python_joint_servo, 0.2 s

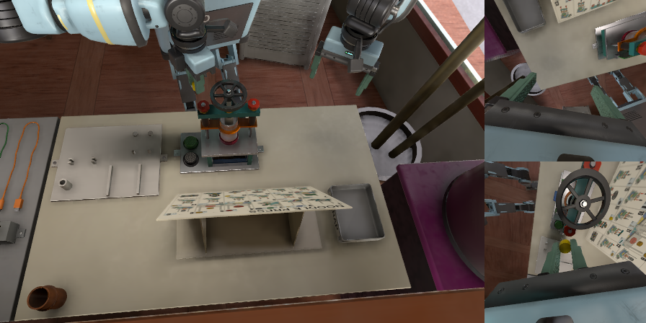R joints 144 34 -95 111 -63 93 151, 411 -124 320, 0 0 -100, 97 25 0, 21. L joints 134 38 -89 93 107 -103 12, 507 198 323, 0 1 -100, -71 -70 -1, 106. Torso joints 431. Base. Camera 883 -199 866, -40 18 -90, 33 94 4
right.servo_j([2.518, 0.595, -1.666, 1.932, -1.093, 1.615, 2.642])
right.gripper.move(0.021)
left.servo_j([2.345, 0.656, -1.549, 1.618, 1.861, -1.795, 0.207])
left.gripper.move(0.106)
torso.move(0.431)
base.move(0.000, 0.000, 0.000)

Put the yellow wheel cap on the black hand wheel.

right.servo_j([2.515, 0.462, -1.648, 1.793, -1.080, 1.624, 2.642])
right.gripper.move(0.001)
left.servo_j([2.343, 0.656, -1.550, 1.618, 1.861, -1.792, 0.206])
